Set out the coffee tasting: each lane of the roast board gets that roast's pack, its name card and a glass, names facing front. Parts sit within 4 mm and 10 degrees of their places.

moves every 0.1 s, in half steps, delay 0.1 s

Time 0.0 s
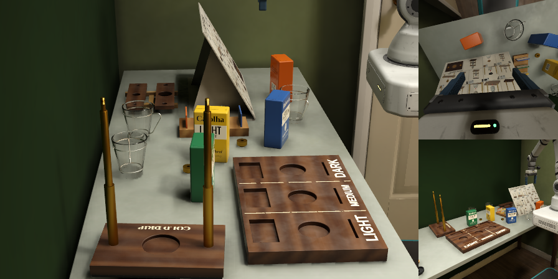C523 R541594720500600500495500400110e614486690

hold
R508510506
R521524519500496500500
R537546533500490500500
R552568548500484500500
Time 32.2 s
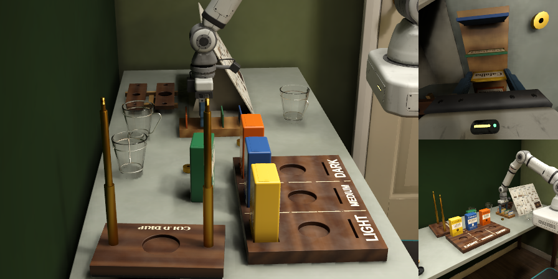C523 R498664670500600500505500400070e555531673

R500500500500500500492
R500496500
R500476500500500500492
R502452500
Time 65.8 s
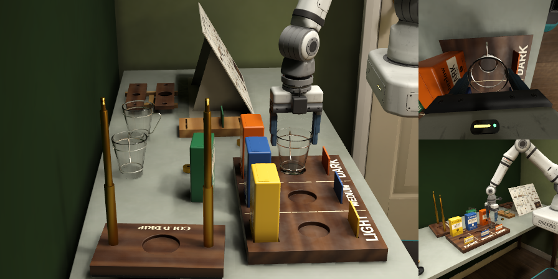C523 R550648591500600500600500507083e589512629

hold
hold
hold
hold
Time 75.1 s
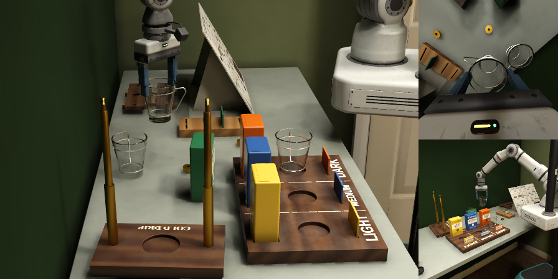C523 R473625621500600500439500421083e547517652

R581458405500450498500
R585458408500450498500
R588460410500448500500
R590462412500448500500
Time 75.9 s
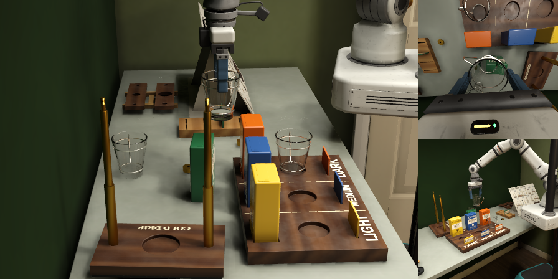C523 R510609582500600500511500401083e570505638

R609482429498450500500
R612496435500452498500
R610510439500454498500
R596534453500464500500
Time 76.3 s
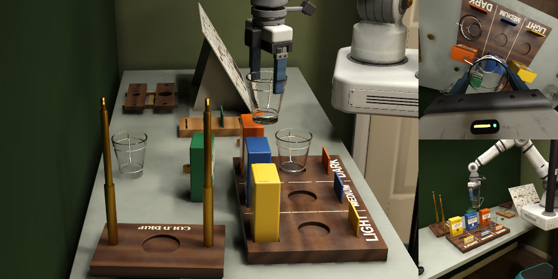C523 R534605566500600500547500412083e582502633

R578560466500476500500
R546590481500488498500
R519608491500496498500
R504606499
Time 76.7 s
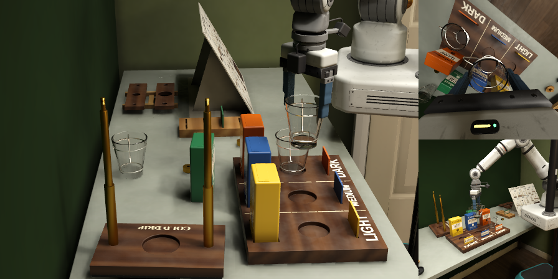C523 R551618558500600500564500423083e587505625

R500588500
R498564502
R498542502
R500520502
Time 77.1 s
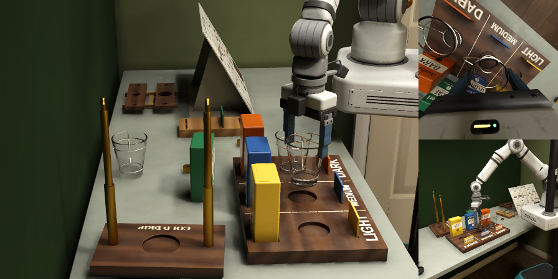C523 R551638558500600500564500423083e583514617

hold
R500498500
hold
hold
hold
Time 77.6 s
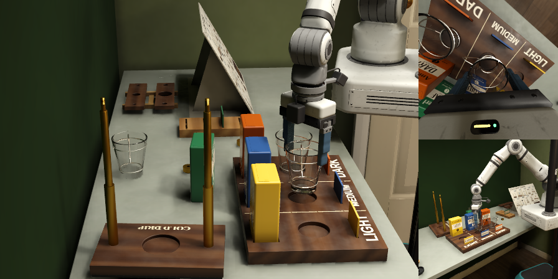C523 R551641558500600500564500423083e582516616

R498510502
R496524503
R496528503
R498524502
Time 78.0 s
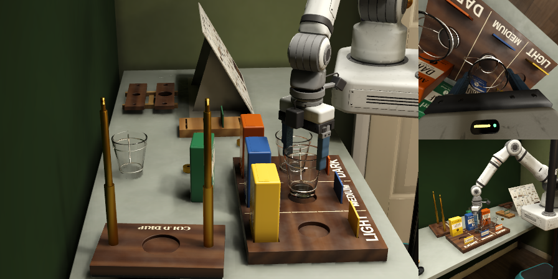C523 R551644558500600500564500423083e581517615

R500518502
R500516500500500500520
hold
hold
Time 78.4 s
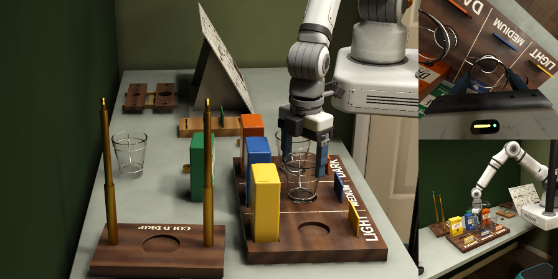C523 R550648558500600500564500423084e580519613

hold
hold
hold
R500496500
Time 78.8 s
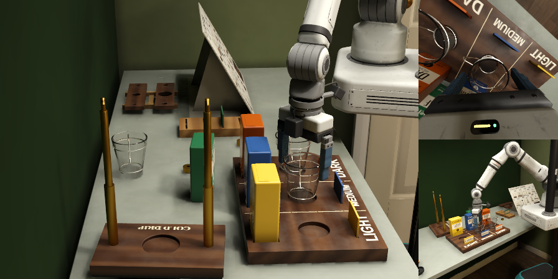C523 R550648558500600500564500423103e580520613

R500478500
R500452502
R494422503
R485404508500504500507
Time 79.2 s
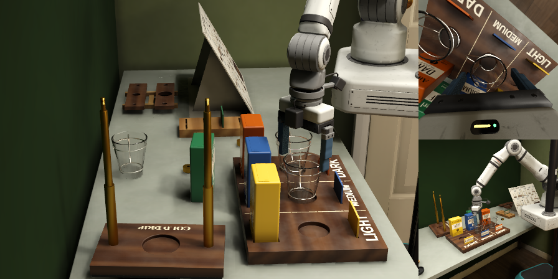C523 R550641559500600500564500423103e581517615

R459410520500516500500
R428430533500526500500
R401460543500534500500
R388482549500538500500
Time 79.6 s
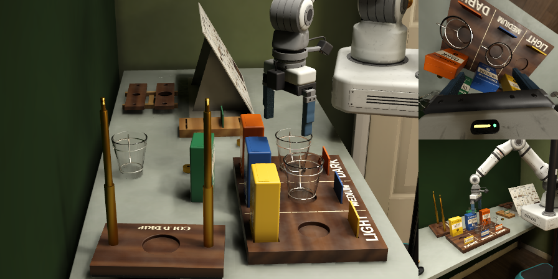C523 R539624564500600499553499415110e581508625

R383502554502540500500
R380510552502542500500
R380518552500542502500
R382522552500542502500
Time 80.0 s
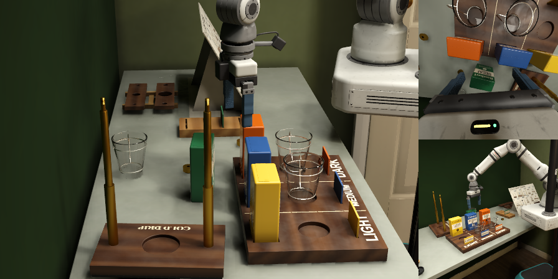C523 R513624575501600500524500403110e569512630

R385524554500542500500
R384528552500542500500
R384530552500542502500
R384532552500542502500
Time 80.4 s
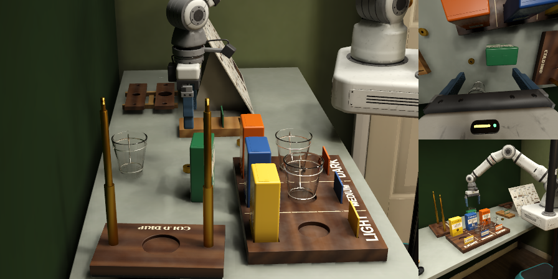C523 R488630587501600500492500400110e554521634

R388534551500540502500
R392538549500538502500
R405536543500528502500
R424536534500518502500
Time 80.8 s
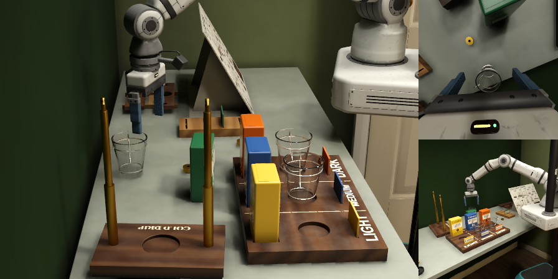C523 R464638598500600500464500407110e539537638

R451532522
R472526512500502500500
R486514504
hold
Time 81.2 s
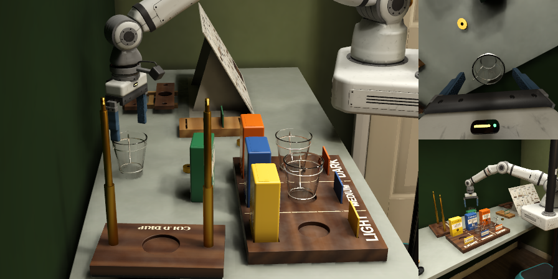C523 R454644603501600500458500409110e532550640

hold
R502498500
hold
hold
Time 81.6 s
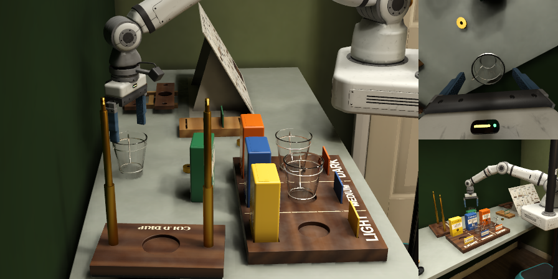C523 R454644602500600500459500409110e532551640

hold
R502520500
R502538500
R500542500
R500534500500500502494
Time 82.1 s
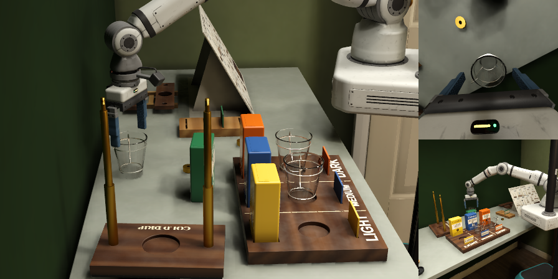C523 R454649602501600500459500409110e531553640

R500518500
R500506500500500500494
R500500500498500500494
hold
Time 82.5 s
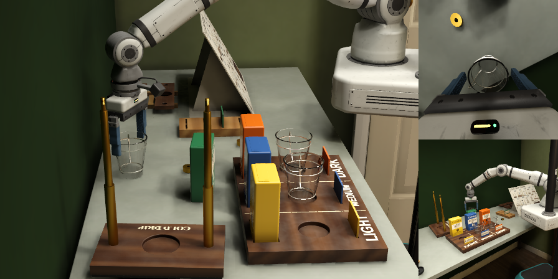C523 R454653602500600500459500409104e531556639

R500498500500500500494
R500498500500500500494
R500500500500500500494
hold
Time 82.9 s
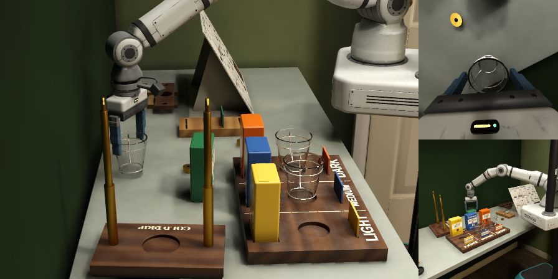C523 R454653602500600500459500409098e531555640

R500500500500500500494
hold
R502498500500500500494
hold
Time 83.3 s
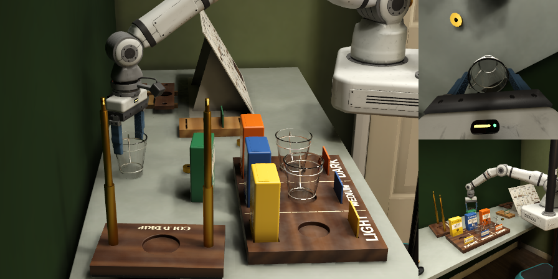C523 R454653602500600500459500409086e530555640

R500500500500500500494
hold
R500498500500500500494
R500496500
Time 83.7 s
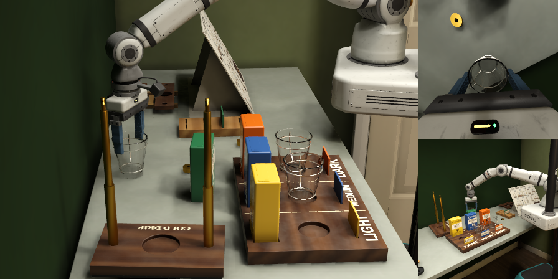C523 R454653602500600500459500409083e530555640

R500476500
R502448500
R504412499
R514388498
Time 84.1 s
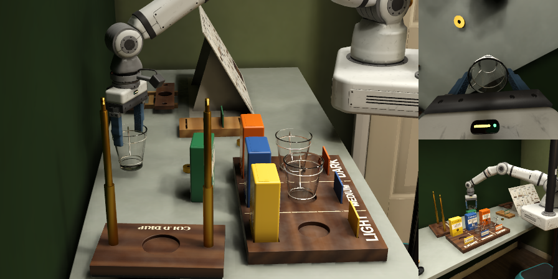C523 R454646602500600500459500409083e531552640

R541384492500502500500
R570396483500504500500
R593416472500504500500
R608434463500504498500
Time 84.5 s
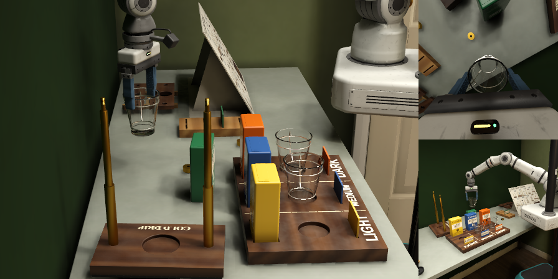C523 R465623600499600499457499410083e540533641

R614450454502504498500
R615460446502506498500
R616470440500506500500
R613474434500504500500
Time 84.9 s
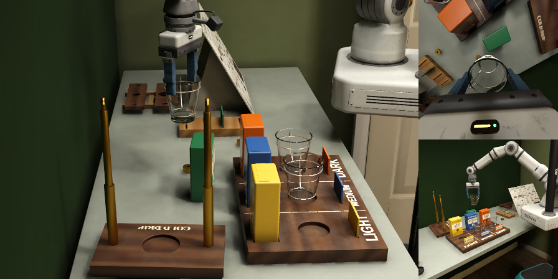C523 R489613589500600500454500411083e556515639

R611478429500504498500
R608484423500506498500
R605488417
R600490412500504500500
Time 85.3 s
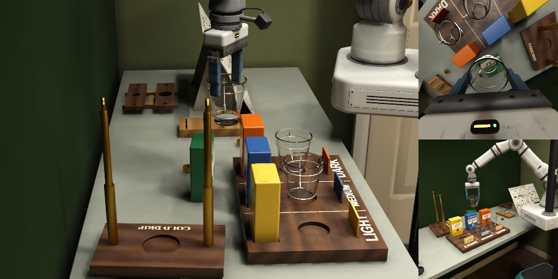C523 R513609573500600500450500413083e570508634

R595496407500506500500
R591502403
R586508400498504498500
R582514399498506498500
